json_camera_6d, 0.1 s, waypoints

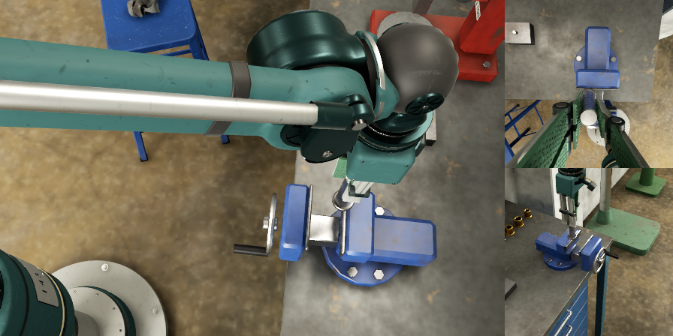R 156 22 731, 2 38 92, -12 92 -38, 26. Camera 957, -1 -39 -92
{"arm": {"position": [0.156, 0.022, 0.731], "rotation": [0.993, 0.099, -0.062, -0.115, 0.920, -0.375], "gripper": 0.026}}

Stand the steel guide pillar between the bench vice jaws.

{"arm": {"position": [0.136, 0.041, 0.729], "rotation": [0.993, 0.105, -0.047, -0.115, 0.914, -0.388], "gripper": 0.000}}
